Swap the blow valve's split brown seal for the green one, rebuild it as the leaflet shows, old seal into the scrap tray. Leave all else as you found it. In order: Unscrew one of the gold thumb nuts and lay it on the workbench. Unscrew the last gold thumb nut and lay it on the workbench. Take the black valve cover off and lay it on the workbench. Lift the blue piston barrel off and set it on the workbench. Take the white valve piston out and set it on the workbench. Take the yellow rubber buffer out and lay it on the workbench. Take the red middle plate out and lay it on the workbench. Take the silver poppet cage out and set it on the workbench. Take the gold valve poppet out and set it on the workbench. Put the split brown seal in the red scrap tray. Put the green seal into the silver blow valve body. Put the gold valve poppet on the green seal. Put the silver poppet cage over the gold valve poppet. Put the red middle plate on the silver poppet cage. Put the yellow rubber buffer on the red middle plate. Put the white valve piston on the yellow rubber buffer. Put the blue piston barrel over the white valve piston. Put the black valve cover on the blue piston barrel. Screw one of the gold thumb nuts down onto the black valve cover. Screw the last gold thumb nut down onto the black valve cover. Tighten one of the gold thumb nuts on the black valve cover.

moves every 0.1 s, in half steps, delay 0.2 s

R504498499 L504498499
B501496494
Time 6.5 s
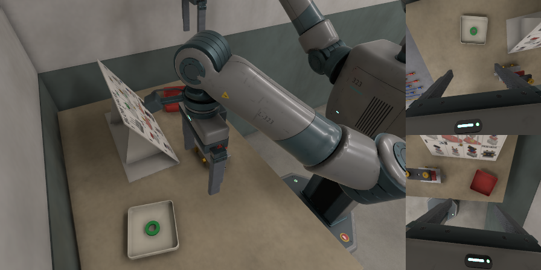C545 R494592471500600500458500591128e565535518 L505611331500600500458500591128e579578308

B502488480
B504476463
B505466448
B506460439
B506460438
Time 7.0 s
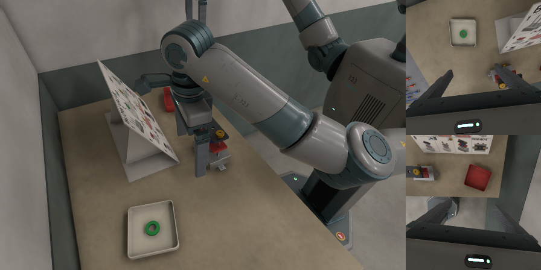C545 R496591493500600501467499594128e570535535 L493611353500600501467499594128e564578324

B506464444
B504473456
B502484473
hold
hold
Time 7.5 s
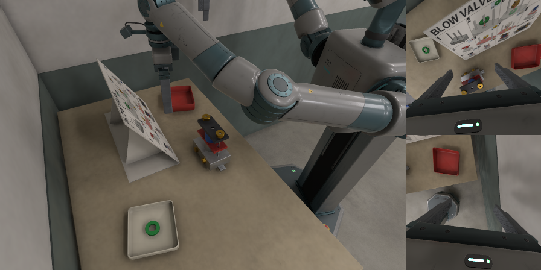C545 R504592538500600499484501599128e585534564 L476611401500600499484501599128e542578357

hold
hold
hold
hold
hold
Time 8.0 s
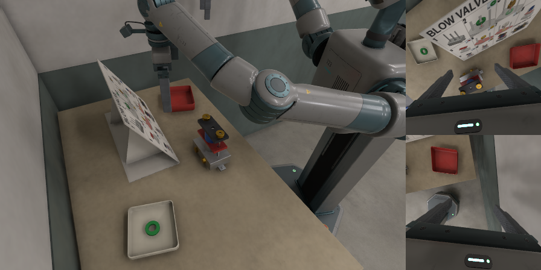C545 R505592538500600500484500599128e585535564 L476611400500600500484500599128e542578358

hold
hold
hold
hold
hold
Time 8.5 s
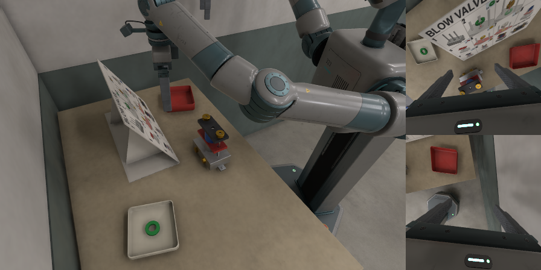C545 R505592537500600500484500599128e585535564 L476611400500600500484500599128e542578358

hold
L514500493500528500500e505490485
L528502490500558500500e513476461
L543506484500592500500e523458436
L555508482500616500500e534442424
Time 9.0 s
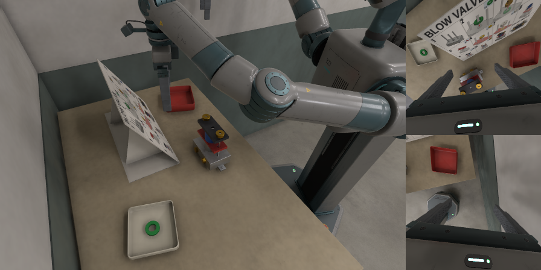C545 R504592538500600500484500599128e585535564 L477611400500600500495500600128e542577356

L563510479502632499500e537440422
L566512478501638497500e533462428
L568512477501642497500e531472433
L566512478501642497500e526488439
L566510478501644497500e522500443
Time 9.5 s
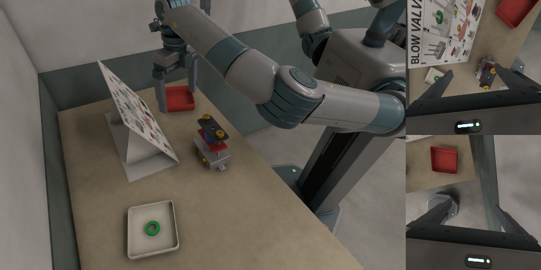C545 R505592538500600500484500599128e585535564 L488614396500600499572501569128e549567340

L566510478500644500500e516516445
L564510478500644500500e521506447
L564512478500642500500e522504449
L564512478499642498500e521508452
L566510478499642498500e517520453
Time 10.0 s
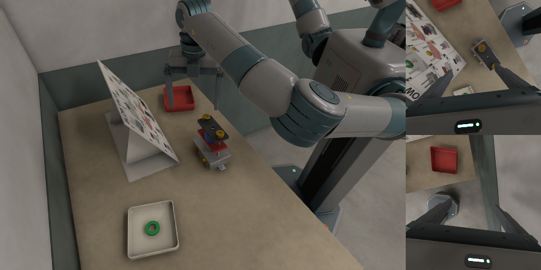C545 R505592538500600500484500599128e585535564 L500616393499600500598501479128e554567328

L564512478499644498500e521510454
L563516479499644498500e522510456
L559520480499644498500e519516459
L557524481500642500500e513532461
L551530483502640499500e508542465
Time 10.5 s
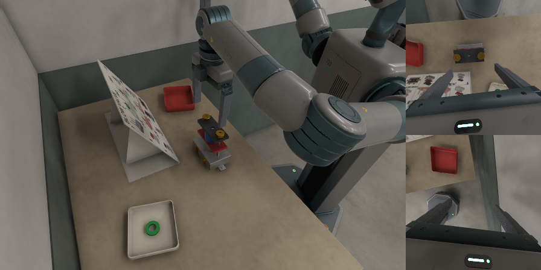C545 R505592538500600500484500599128e585535564 L511619389500600499547500412128e557569321

L543538484499636498500e505548468
L532542488499618498500
L521542492499596498500
L511530496500562500500
L508518497
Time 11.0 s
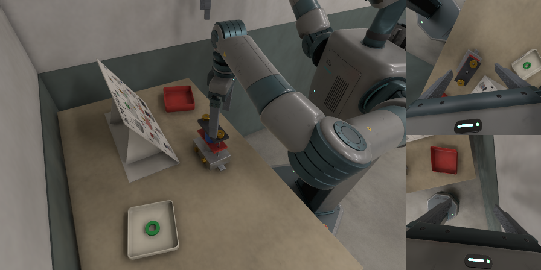C545 R505592538500600500484500599128e585535564 L520626386500600500454500411128e559577313

hold
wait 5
L503496497
hold
L505496496
hold
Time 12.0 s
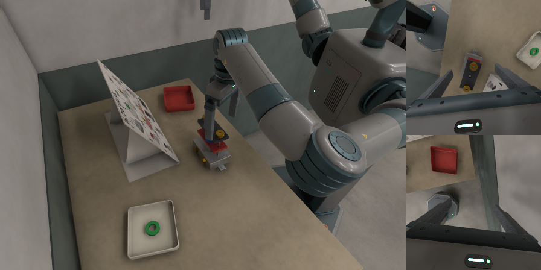C545 R505592538500600500484500599128e585535564 L520629386500600500442500418128e559580313

hold
hold
L501524497500492500460
L499546498500484500460
L499560498500482500460
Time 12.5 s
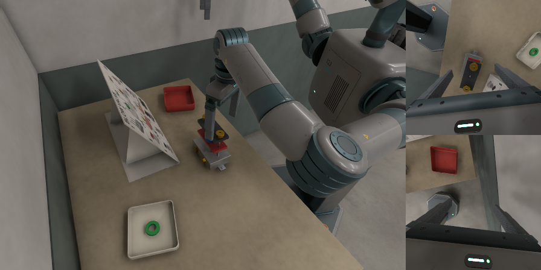C545 R505592538500600500484500599128e585535564 L520629386499600500443500418113e559580312

L499556498502488499460
L501538497502494499467
hold
L504508499
hold
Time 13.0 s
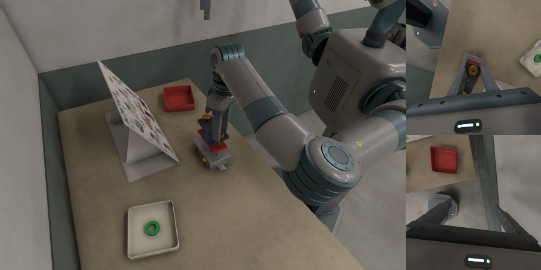C545 R504592538500600500484500599128e585535564 L520639386500600500449500414043e559586311

hold
hold
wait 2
L502498499500500500479
hold
hold
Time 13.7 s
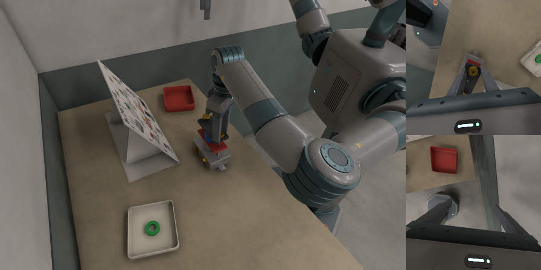C545 R505592538500600500484500599128e585535564 L520639386500600500449500414038e559586311

hold
L502498499498474501492e506468500
L501498497498430501500e511450500
L501498497500386500500
L501498497500358500500
L501498497500346500500e507470502
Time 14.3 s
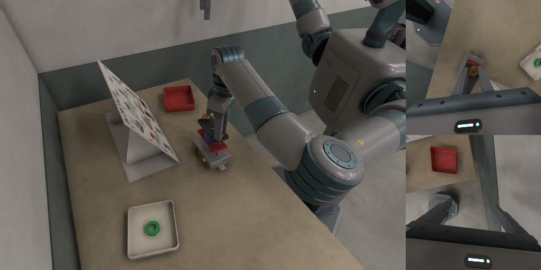C545 R505592537500600500484500599128e585535564 L520639386500600500460500409028e560583311

L501498497500340500500
L501498497500338500500
L501498497500338500500e506470504
L501498497500340500500e502480506
L501498497500346500500
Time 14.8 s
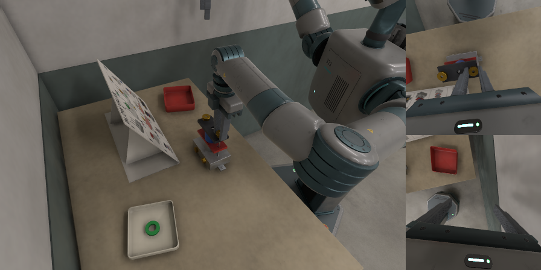C545 R505592538500600500484500599128e585535564 L520639386500600500564500423028e562575311

L501498497500350500500
L501498497500350500500
L501498497500346500500e505474507
L501498497500342500500
L501498497500338500500
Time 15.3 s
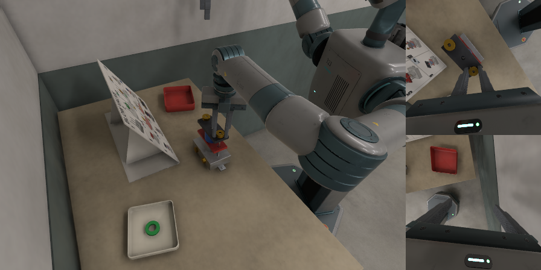C545 R505592538500600500484500599128e585535564 L520639386500600500599500516028e563571312

L501498497500338500500e506466511
L501498497500338500500
L501498497500338500500e509460512
L502498499502338499500
L502498499502338499500e509460514
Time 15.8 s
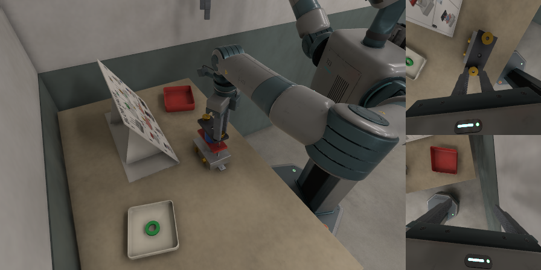C545 R505592538500600500484500599128e585535564 L520639386500600500532500595028e564565313

L502498499502338499500
L502498499500336500500
L502498499501336502500e511460517
L502498499501336502500
L502498499501348502500e514456520
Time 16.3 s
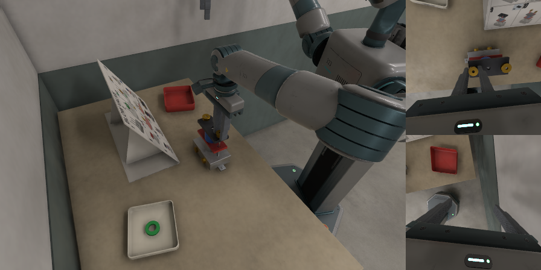C545 R505592538500600500484500599128e585535564 L520639386500600500430500572028e566557316

L502498499501392502500
L502498499501438502500
hold
hold
hold
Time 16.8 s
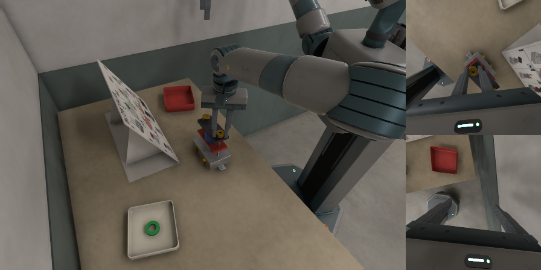C545 R505592538500600500484500599128e585535564 L520639386500600500400500502028e568551318

hold
L502498499501500502515
L502496499501500502510
hold
hold
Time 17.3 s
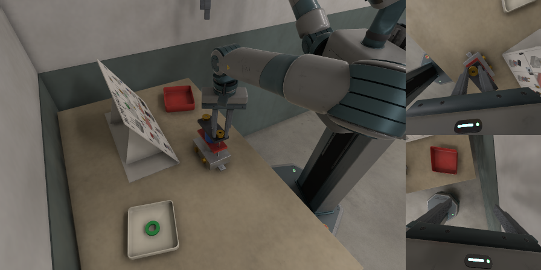C545 R505592538500600500484500599128e585535564 L520639386500600500400500498042e568551318

L503498497500512500500
L503500497500554500500
L501500497500600500500
L502500499500636500500e484542485
L502500499500652500500
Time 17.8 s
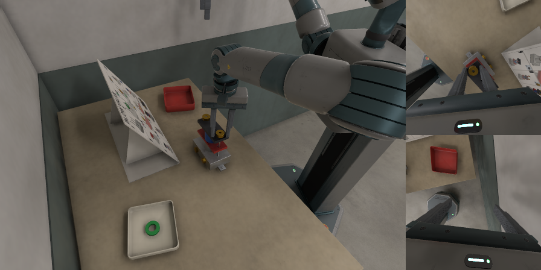C545 R505592538500600500484500599128e585535564 L520638386500600500401500512038e568553317

L504500499500658500500
L504500499500662500500e485542488
L503498497498662501500
L501498497498662501500
L501498497498662501500e487538494
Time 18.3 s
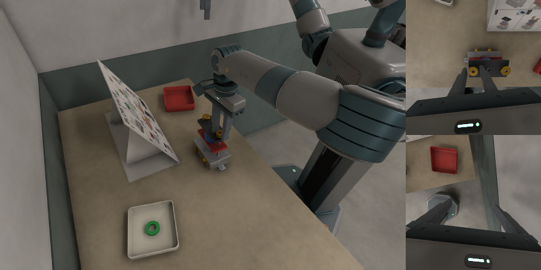C545 R505592538500600500484500599128e585535564 L520639386500600500459500591038e565561314

L502500499500662500500
L502498499500662500500
L502498499500662500500e489538493
L503498497500662500500
L503500497500662500500e490530497
